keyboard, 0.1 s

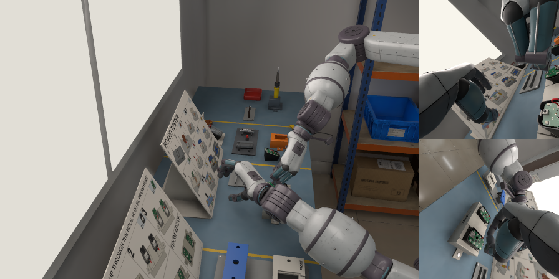R 209 783 1113, -54 83 16, -25 3 -97, 0, tips 24 48 134, 28 65 136, 9 56 79. L 64 771 1070, -51 70 49, 30 68 -67, 57, tips 21 -19 153, 30 -97 155, 5 -97 154. Base. Camera 1660, 0 49 87, 100 0 0

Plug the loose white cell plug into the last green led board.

R> w3 e1 l1
